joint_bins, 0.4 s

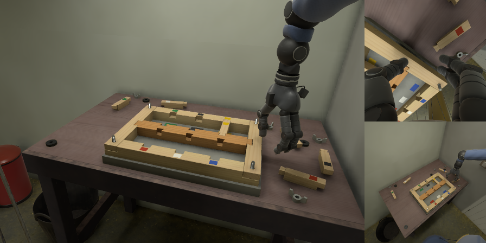R joints 94 80 -120 102 -65 -5 -102, 567 -667 117, -1 0 -100, -84 -54 0, 74, tips 0 -54 177, 15 43 178, -15 42 178. Torso joints 909. Base. Camera -142 -558 499, 87 22 -45, 26 -97 3

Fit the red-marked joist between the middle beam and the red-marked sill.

123 136 133 121 128 132 169 80 128 140 128 128 123 128 128 124 128 128 128 128 128
